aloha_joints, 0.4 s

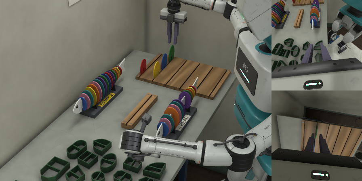R joints 93 100 -85 72 -93 98 -84, 267 -706 983, 0 1 -100, -83 56 1, 20. L joints 87 38 -85 57 131 -95 -93, 522 171 1013, -29 -64 -71, -91 42 0, 30. Torso joints 379. Base. Camera 707 1312 2007, -10 -83 -54, -99 12 0
[1.516, 0.658, -1.485, 0.991, 2.289, -1.653, -1.626, 0.23, 1.625, 1.743, -1.483, 1.253, -1.615, 1.712, -1.467, 0.16, 0.379, 0.000, 0.000, 0.000]

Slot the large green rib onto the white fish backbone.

[1.516, 0.657, -1.485, 0.990, 2.289, -1.654, -1.626, 0.23, 1.618, 1.743, -1.493, 1.260, -1.617, 1.693, -1.460, 0.16, 0.379, 0.000, 0.000, 0.000]
